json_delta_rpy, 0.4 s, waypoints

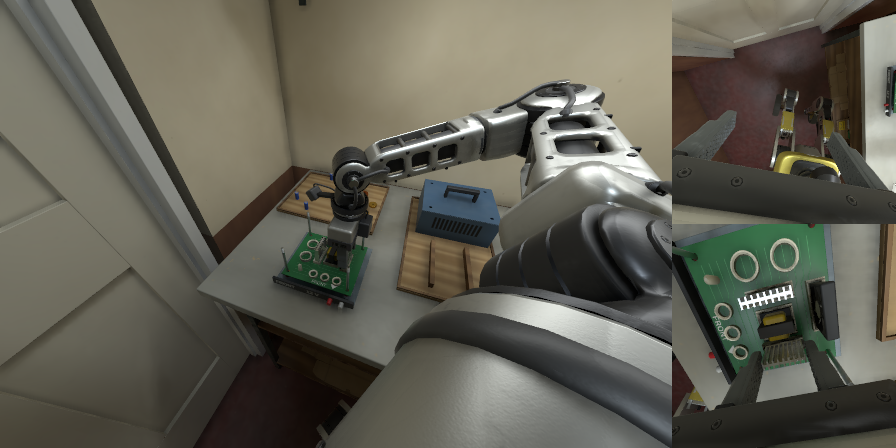R 334 -303 57, 0 0 -100, 46 -89 0, 50. L 282 192 366, 0 0 -100, 0 -100 0, 110. Base. Head -42 42. Camera 102 -57 448, 55 -50 -67, -67 -74 0

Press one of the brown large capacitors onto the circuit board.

{"right": {"position": {"x": -0.1, "y": 0.0, "z": 27.1}, "rotation": {"roll": 0.0, "pitch": 0.0, "yaw": 0.1}}}
